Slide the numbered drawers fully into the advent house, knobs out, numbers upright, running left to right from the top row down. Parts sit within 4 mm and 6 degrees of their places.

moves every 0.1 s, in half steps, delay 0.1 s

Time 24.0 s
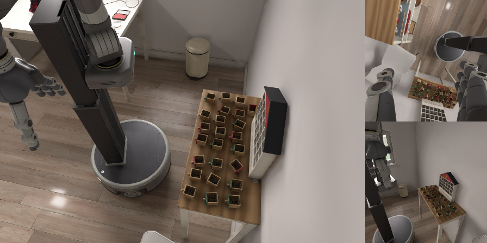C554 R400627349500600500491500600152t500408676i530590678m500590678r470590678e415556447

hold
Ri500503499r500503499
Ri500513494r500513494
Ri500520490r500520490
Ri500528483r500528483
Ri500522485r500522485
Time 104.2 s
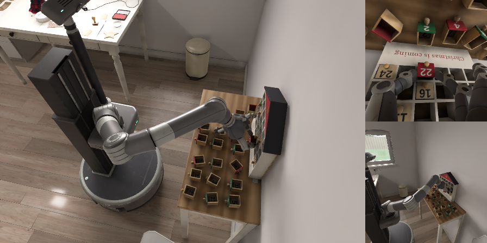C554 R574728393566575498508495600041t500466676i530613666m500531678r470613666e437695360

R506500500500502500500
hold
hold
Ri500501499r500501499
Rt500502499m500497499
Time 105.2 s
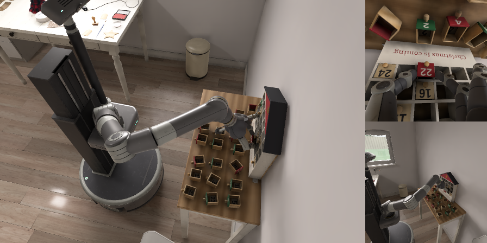C554 R575728393567575497510495599044t500465676i530614666m500532678r470614666e438695361

Ri500501499r500501499
R499500498i500509493r500509493
R497500499i500511491r500511491
R485502501498494501500i500511491r500511491
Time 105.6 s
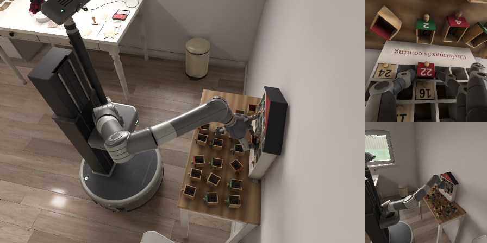C554 R575728392567575497510495599051t500462676i530613667m500536678r470613667e438695361

R474502503495490504500i500507495r500507494
R467500508495488504500i500505496r500505496e480500490
R470500517495486504500i500505496e484502491
R484502533497490503500i500505495r500505496e499496503
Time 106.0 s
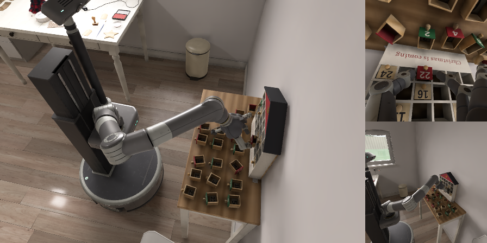C554 R569729394565576500502499600051t500462676i530620661m500536678r470618663e435694360

R504500547r500505496e516490515
R519502536i500504497r500505496e528494518
R530502513i500503497e529502515
R533502497i500504496e527506511
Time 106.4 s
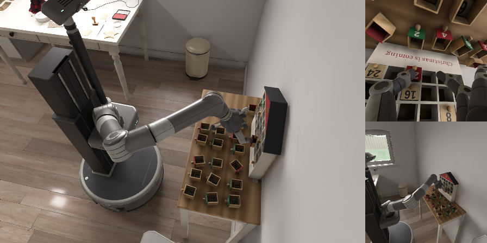C554 R571729401564577501499500600051t500462676i530622659m500536678r470623659e437693362

R530502494e522508509
R516500496r500501499e515504505
Re504502501
hold
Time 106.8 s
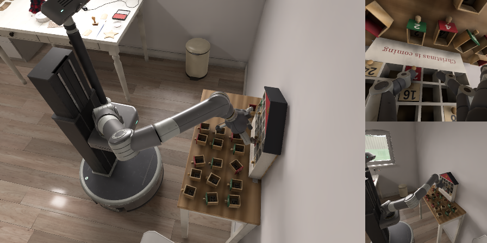C554 R576729401564577501499500600050t500462676i530625657m500536678r470624657e442694364

hold
R489502504
R474506509
R456518520502500499500
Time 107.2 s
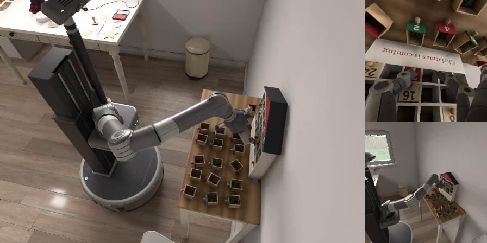C554 R574730401564577501499500600051t500462676i530625657m500536678r470625657e441694363

R447534530502502499500e465504479
R443548537504504501500e468508477
R445554537504504501500e472508480
R460542529504504501500
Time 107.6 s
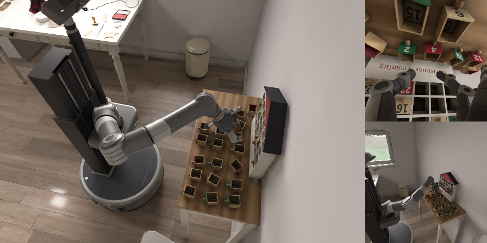C554 R563738408565576501502497600051t500462676i530625657m500536678r470625657e434695359

R475526520
R488512508
hold
R500500500
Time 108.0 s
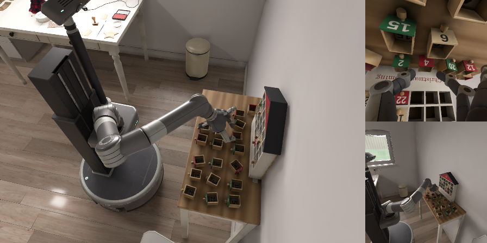C554 R558743412565576501503496600051t500462676i530625657m500536678r470625657e430695357

hold
R501502502
R503514503500498500500
R507526502500496500500
R506532500
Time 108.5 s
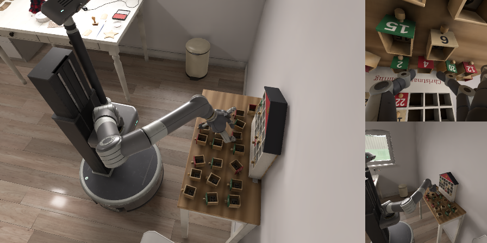C554 R558745412564576502502496600051t500462676i530625657m500536678r470625657e431696357

R502532499t500504500m500495500
R500520500t500505500e504514492
R500508500t500505500m500494500
Rt500505500m500494500
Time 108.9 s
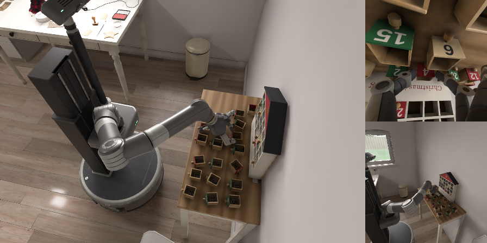C554 R559751412564576502501496600044t500465676i530625657m500532678r470625657e432699356

Rt500501500m500498500
Rt500503499i500497503m500495498r500497503
Ri500493506r500494505
Rt500505499i500493506m500493498r500493506
Ri500492506m500494499r500494505
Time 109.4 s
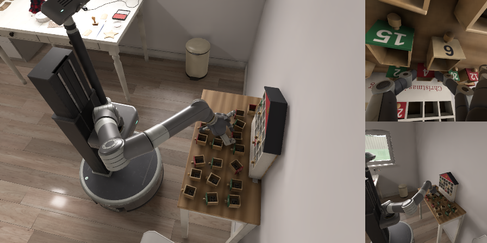C554 R559751412564576502501496600041t500466676i530621660m500530678r470621660e432699355

R500498500i500492506r500493505
R500484500i500492506
R499464498i500493505r500496503
R500434494r500495503
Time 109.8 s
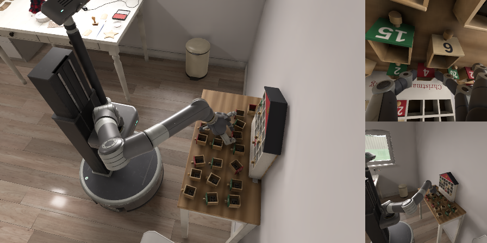C554 R559749412564576502501496600040t500467676i530612667m500530678r470613666e432698356

R502412489e490474512
R505402477500498500500e489478510
R507404468499498498500e489478510
R508402463499498498500
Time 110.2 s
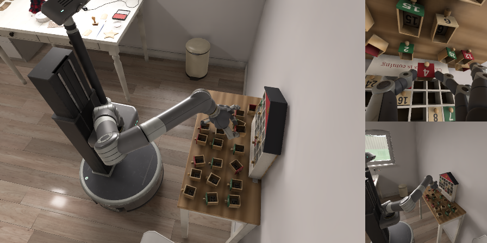C554 R559729408565576503500496600040t500467676i530609669m500530678r470609669e430693358

R509404465499498498500
R509404465501498496500e498476518
R509404465e502480518
R507414468499498498500e507478521
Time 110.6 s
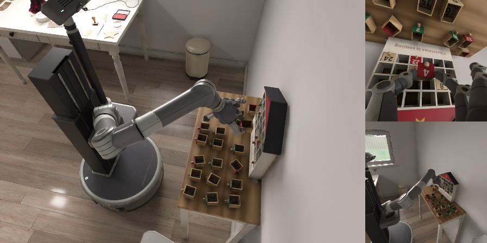C554 R561707400566575504498496600040t500467676i530609669m500530678r470609669e428687362

R511428473e510480522
R518454479499500498500
R523480487
R517494494
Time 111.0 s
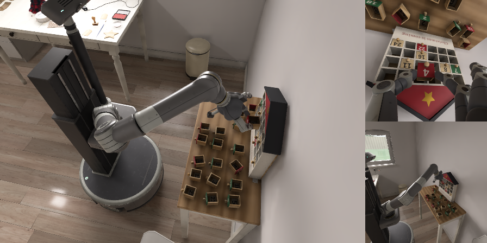C554 R564694395567574505497496600040t500467676i530609669m500530678r470609669e431683366

hold
hold
hold
R503502497
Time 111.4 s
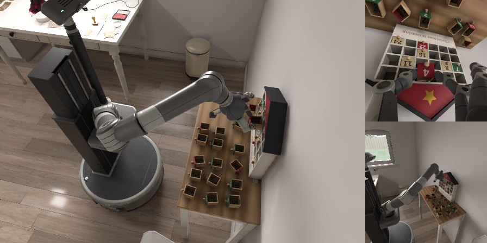C554 R566694394567574505497496600040t500467676i530609669m500530678r470609669e433683368

R506502494t500503499m500494499
R513500489i500501499m500495499r500501499
R517500489i500502498r500502499
R520502497500508500500i500503498r500503498
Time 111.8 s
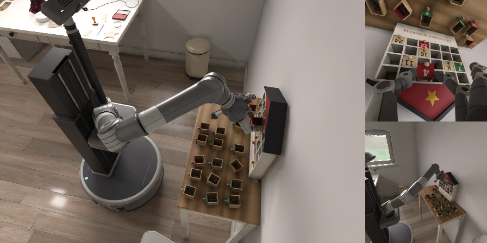C554 R568694392567574505497496600041t500466676i530609669m500530678r470609669e434683368

R523500505500516500500i500503498r500503498
R525500504500516500500
R523500500500512500500i500502499r500502499
R518500498
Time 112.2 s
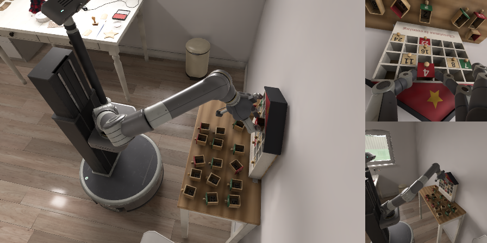C554 R573694393567575499507496600041t500467676i530612667m500531678r470612667e438682372

R511500500497504499500
R506500498
R501500502500500500500
Ri500501499m500496499r500501499
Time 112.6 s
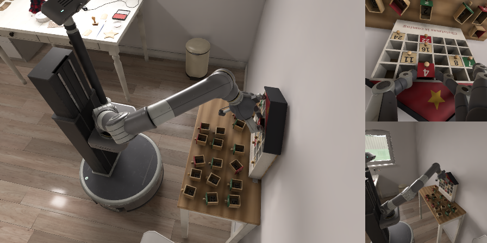C554 R575694392567574496510497599041t500467676i530613666m500531678r470613666e441681374

hold
Rt500502500
Rt500501500i500500501m500499500r500500501
Rt500499500m500501500
Rt500498500m500502500
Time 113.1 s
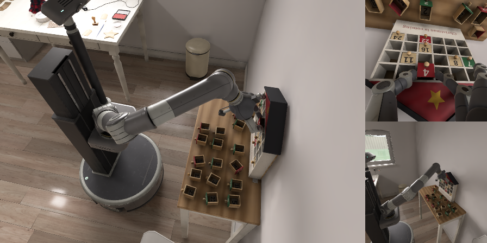C554 R575694393567574497509496599042t500466676i530615665m500531678r470615665e441681374

Rt500496500m500503500
Rt500496500m500504500
Ri500503498m500504500r500503498
Ri500507494r500506495
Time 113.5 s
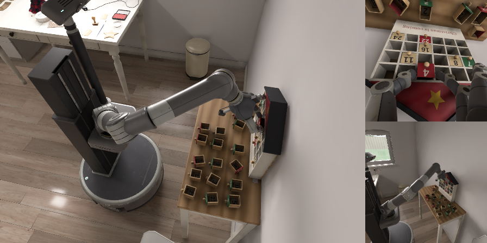C554 R575694393567575497509496599049t500463676i530614666m500535678r470614666e441681374

R498500501i500507494r500506495
R487500500498494501500r500505496
R474500503497490503500r500505496e485504486
R467500508495488504500i500505496r500505496e482502485
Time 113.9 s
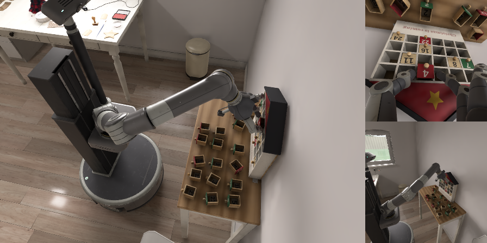C554 R573694393566575498507497600051t500462676i530617664m500536678r470618663e440681374

R468502518496486506500r500505496
R484500533i500505496r500504496
R504500545i500505496
R521502535
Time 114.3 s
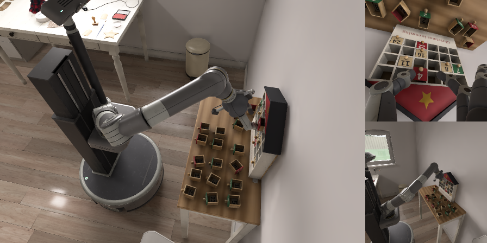C554 R568694398564576501499500600052t500462676i530621660m500537678r470623658e436681372

R530502513
R532502495
R530502494
R518500496
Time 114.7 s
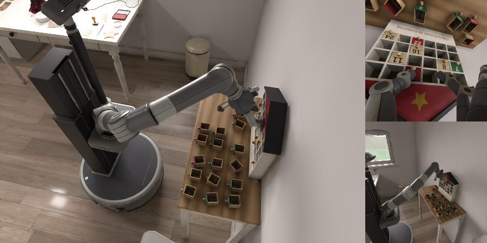C554 R575695401564577501499500600052t500462676i530624657m500537678r470624657e442681376

R506500500
R502500499499498498500
R502500499
R500500500
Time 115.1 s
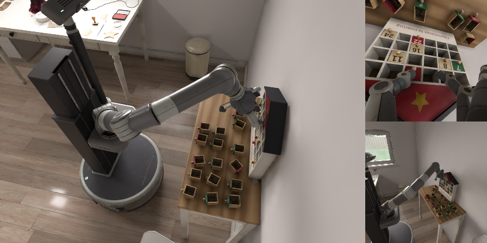C554 R576695401564577501499500600051t500462676i530624657m500537678r470624657e444681377

R488500502e490502489
R470504500e473500478
R451516488500500500500e453502464
R438532475500502500500e438506450
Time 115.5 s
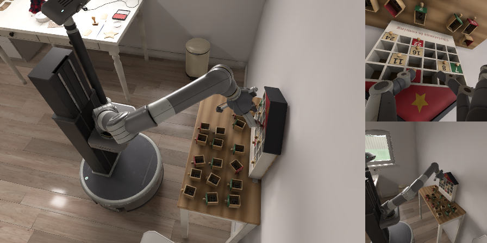C554 R571696401564576501499500600051t500462676i530625657m500537678r470624657e441681375

R431544461e427514443
R427550456503504501500e422522443
R425554457
R425554457503502501500
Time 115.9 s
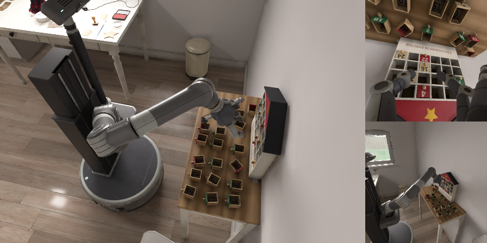C554 R556706392565576499502499600051t500462676i530625657m500537678r470624657e425684363

R424554455503502501500
R424552455503504501500
R427552456e425538468
R427554456501502504500e425542469
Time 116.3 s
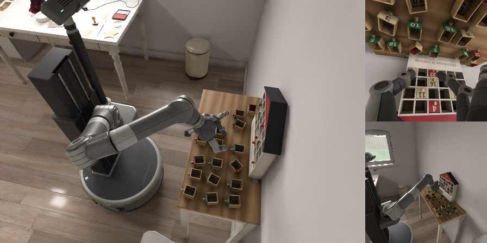C554 R539718382565576499504498600051t500462676i530625657m500537678r470624657e406691353

R426554454503504503500e422540477
R424552455503504501500e417540483
R424554455e417544487
R427554456501502502500e419542493
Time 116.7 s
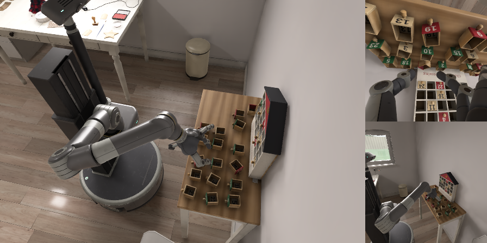C554 R522730372565576498506497600051t500462676i530625657m500537678r470624657e387701347

R429552457501504502500e422544496
R432548459503504501500
R449536470
R468522482501502502500
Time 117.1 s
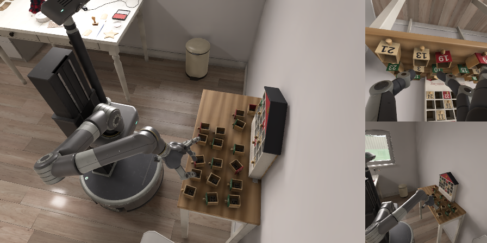C554 R506741362565576498509496600051t500462676i530625657m500537678r470624657e369711346

R487512492
hold
R500500500
hold
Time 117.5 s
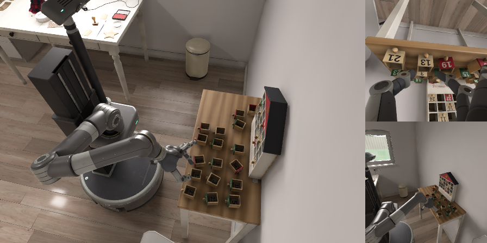C554 R504743361565576497509496599051t500462676i530625657m500537678r470624657e364714347

R499502498
R503514497
R506526498
R506532500500498500500
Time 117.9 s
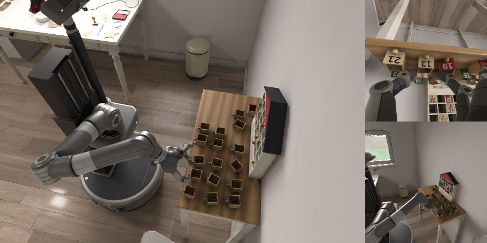C554 R504745360564577497509496599051t500462676i530625657m500537678r470624657e364714347

R503530501t500504500m500495500
R500520500t500505500m500494500
R500508500t500505500
Rt500505500m500494500
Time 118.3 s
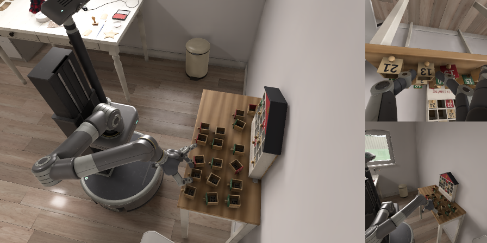C554 R504751360564576498509496600044t500465676i530625657m500532678r470624657e364716346

Rt500501500m500498500
Rt500503499i500498502m500495498r500498502
Ri500495504m500494498r500494505
Rt500504499i500493506m500493498r500493506
Ri500494505r500492506
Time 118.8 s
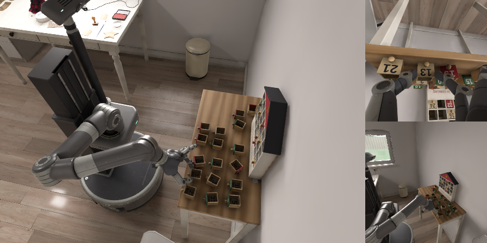C554 R504751360564577498509496600041t500466676i530623659m500530678r470623659e364716346

R500498500i500493505m500494499r500492506
R500484500r500492506e502500499
R500466500i500495504r500493505e504494501
R501452504i500494504
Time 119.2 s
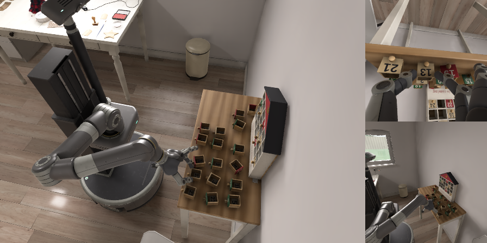C554 R504749360564576498509496600041t500466676i530614665m500530678r470613666e365716346

R508446510
R525454527i500499501
R542470546500498500500i500499500
R556476563499496498500e566472493
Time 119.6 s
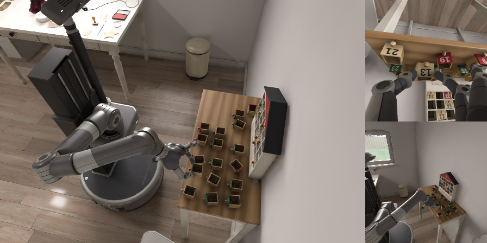C554 R507739363564577498509496600041t500466676i530609669m500530678r470609669e369710347

R563478569i500501499e575470496
R566478572499498498500i500499500e579466501
R567476574499496498500
R566476572
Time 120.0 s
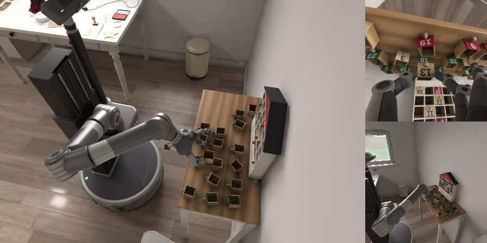C554 R521734378565576499507496600041t500466676i530609668m500530678r470609669e385702347

R567476574501496497500
R566476576501496497500e583474519
R565476574499496498500e583476523
R565478574499496498500e580474529
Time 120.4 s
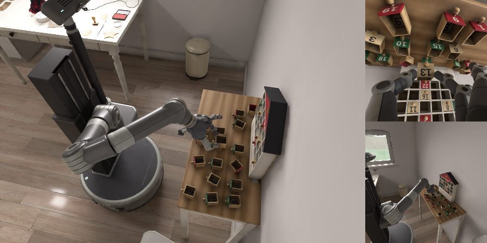C554 R536728395565576501504495600041t500466676i530607669m500530678r470609669e404694351

R567476574501496497500e578474534
R566476572501496496500e577478538
R564476573499496496500e576482541
R565476574499496498500e576482547
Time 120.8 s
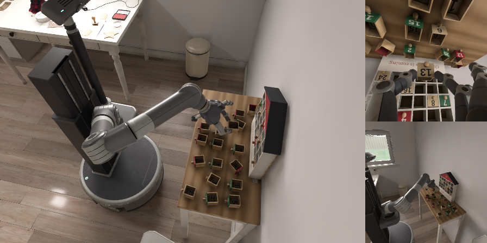C554 R551723412566575503501495600041t500466676i530607669m500530678r470609669e422688359

R566476572501496497500e575486550
R562478567e568490548
R556482556499498498500e559494545
R546488534499498498500
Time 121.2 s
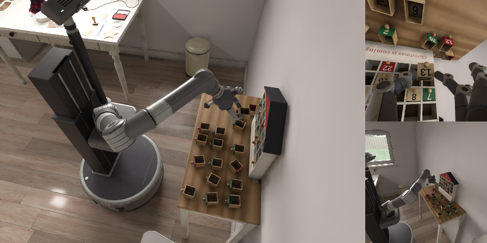C554 R565718428566575504499495600041t500466676i530607669m500530678r470609669e439685370

R536496511
R519498500
hold
R499500498
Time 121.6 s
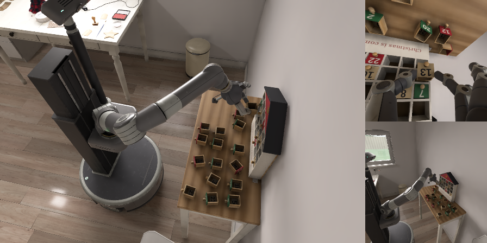C554 R573716432566575505498496600041t500466676i530607669m500530678r470609669e447685376

hold
hold
hold
R502498499
